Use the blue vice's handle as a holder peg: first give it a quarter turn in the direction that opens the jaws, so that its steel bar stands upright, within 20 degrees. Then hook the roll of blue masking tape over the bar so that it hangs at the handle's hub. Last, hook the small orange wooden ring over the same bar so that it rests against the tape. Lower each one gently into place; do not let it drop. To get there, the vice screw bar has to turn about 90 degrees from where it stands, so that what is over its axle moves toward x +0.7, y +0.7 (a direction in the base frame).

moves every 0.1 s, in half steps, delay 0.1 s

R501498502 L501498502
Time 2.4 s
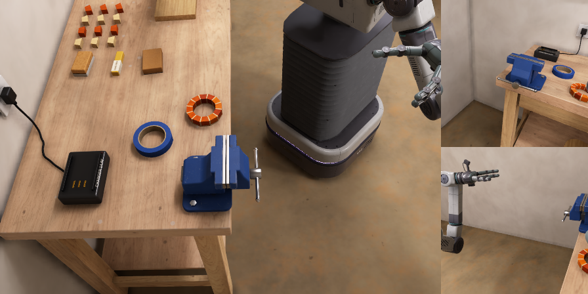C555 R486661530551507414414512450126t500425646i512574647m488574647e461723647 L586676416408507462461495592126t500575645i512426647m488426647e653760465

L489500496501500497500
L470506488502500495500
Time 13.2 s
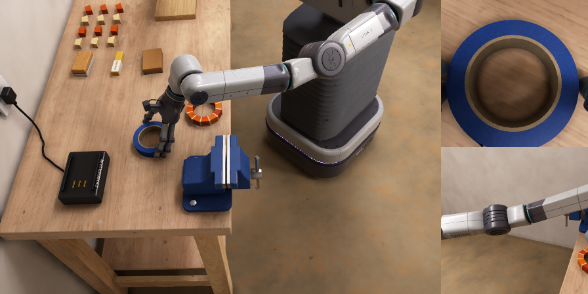C555 R485661530551507414414512450126t500425646i512574647m488574647e461723648 L432738428447581476459500591119t500568646i512433647m488433647e555706464

Lt500490499i500507499m500507499
Lt500485500i500511500m500511500
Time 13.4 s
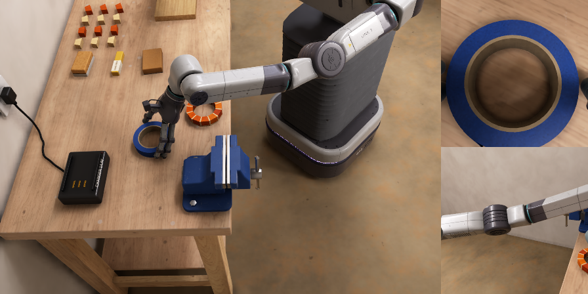C555 R485661530551507414414512450126t500425646i512574647m488574647e461723648 L432738428447581476459500591114t500565646i512435647m488435647e555706464

Li500511500m500511500
Lt500501501i500502500m500501500
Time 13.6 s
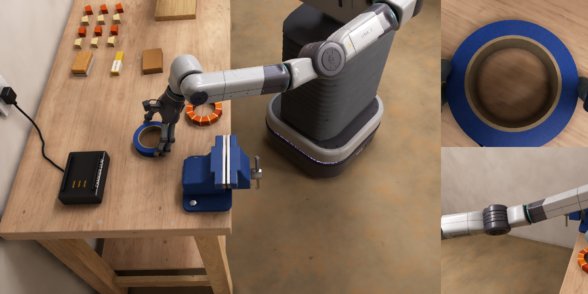C555 R485661530551507414414512450126t500425646i512574647m488574647e461723648 L432738428447581476459500591105t500561645i512439647m488438646e555706464

Lt500495502i500506501m500507501
Lt500483503i500512502m500514502
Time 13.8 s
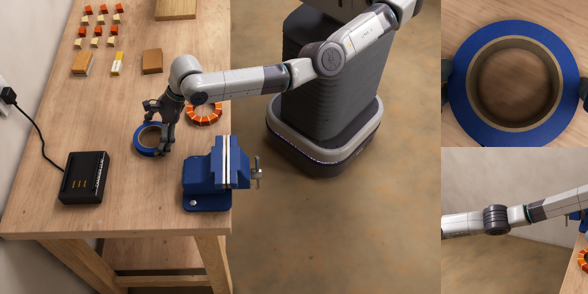C555 R485661530551507414414512450126t500425646i512574647m488574647e461723648 L432738428447581476459500591106t500562646i512440647m488439646e555706464

Lt500474502i500518502m500520502
Li500518502
Lt500472500i500520501m500522501
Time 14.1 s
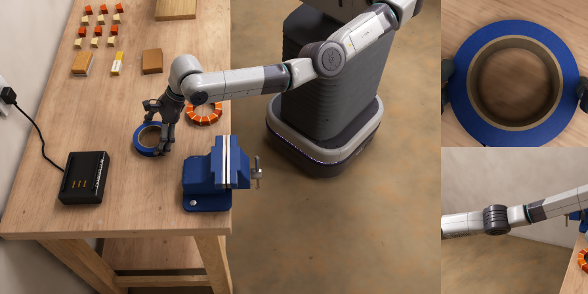C555 R485661530551507414414512450126t500425646i512574647m488574647e461723648 L432738428447581476459499591103t500561646i512441647m488440647e555706464

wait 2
Li500521501
L506494499
L508476498
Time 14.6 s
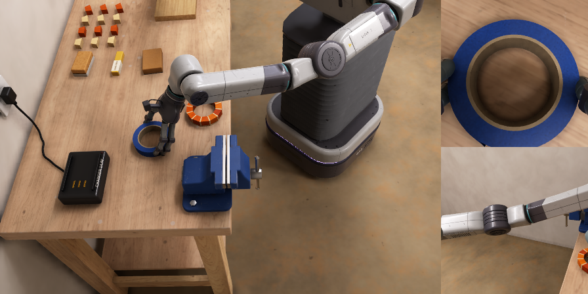C555 R485661530551507414414512450126t500425646i512574647m488574647e461723647 L432738428447581477459499591103t500560646i512441647m488440647e555706463

L514450498
L529424495499500503500e509490487
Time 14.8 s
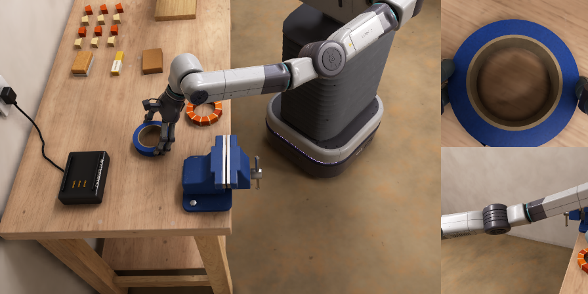C555 R485661530551507414414512450126t500425646i512574647m488574647e461723647 L433734428447581476459500591103t500560646i512441647m488440647e555705463

L544410490500500504500
L559410485501500511500
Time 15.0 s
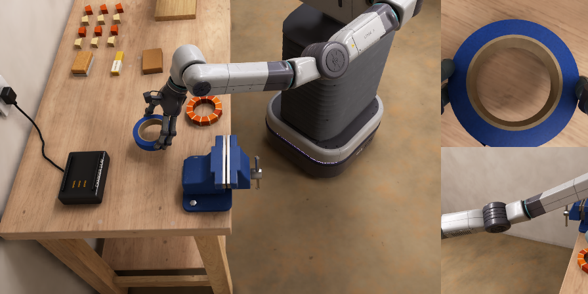C555 R485661530551507414414512450126t500425646i512574647m488574647e461723647 L436727427446581476459499591103t500560646i512441647m488440647e557705461

L569416483499500516500
L578424479500500520500
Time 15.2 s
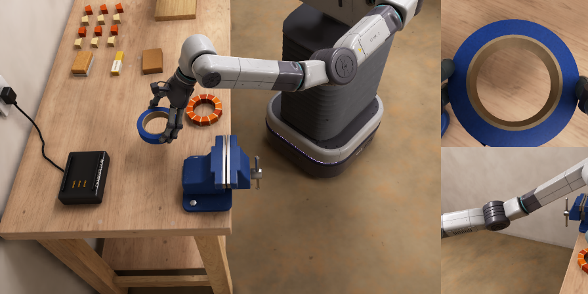C555 R485661530551507414414512450126t500425646i512574647m488574647e461723648 L444715425441577476459497591103t500560646i512441647m488440647e565708453

L583428479502502523500
L588436476503502525500
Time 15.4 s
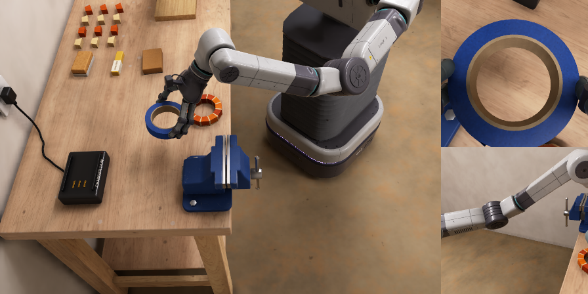C555 R485661530551507414414512450126t500425646i512574647m488574647e461723647 L453708423434572476460494591103t500560646i512441647m488440647e573712447

L590442475501502526500e572544464
L591446473501500526500e574546470
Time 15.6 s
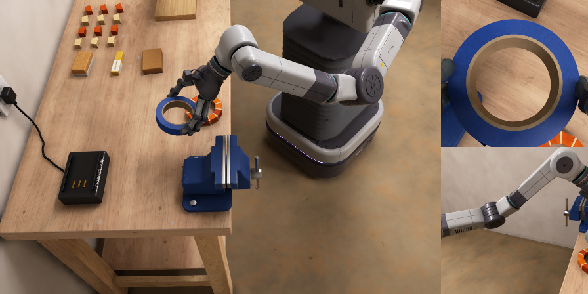C555 R485661530551507414414512450126t500425646i512574647m488574647e461723648 L462701420428565477461490591103t500560646i512441647m488440647e582717442

L593452472501500526500e578544474
L597460468502502528500e586546480
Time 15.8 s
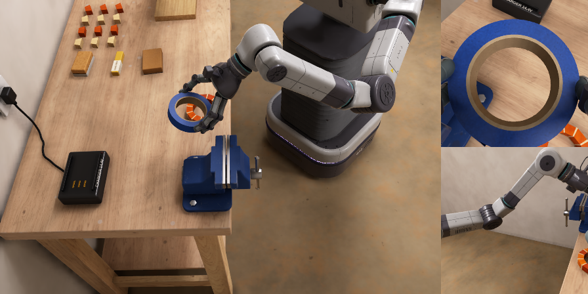C555 R485661530551507414414512450126t500425646i512574647m488574647e461723648 L469697418423560476462487591103t500560646i512441647m488440647e586719441

L600466464500502529500e591548486
L601478461500502529500e592550494
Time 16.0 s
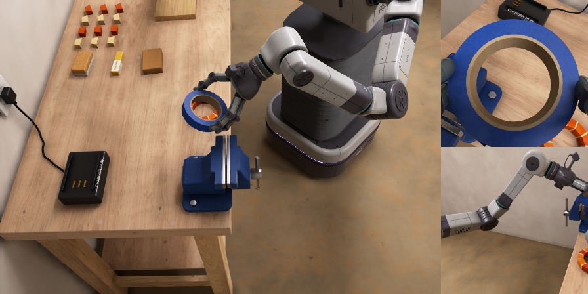C555 R485661530551507414414512450126t500425646i512574647m488574647e461723647 L480693415417551477464482592103t500560646i512441647m488440647e596724438

L600490460502502528500e594554502
L597502457501500526500e590554513
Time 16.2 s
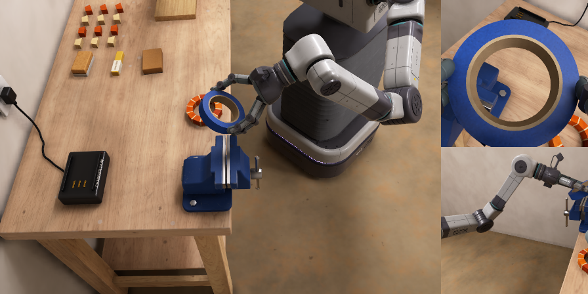C555 R486661530551507414414512450126t500425646i512574647m488574647e461723648 L490691410412542478466479592103t500560646i512441647m488440647e606729438

L592516452501500526500e588558523
L584530449501502526500e581560531
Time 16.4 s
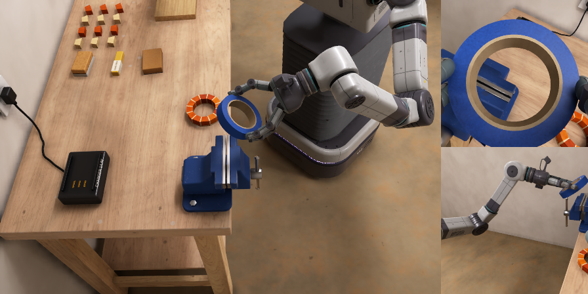C555 R486661530551507414414512450126t500425646i512574647m488574647e461723648 L501692406408534478469475592103t500560646i512441647m488440647e617735439

L577548448500502524500e570564540
L559560448501500522500e544562548
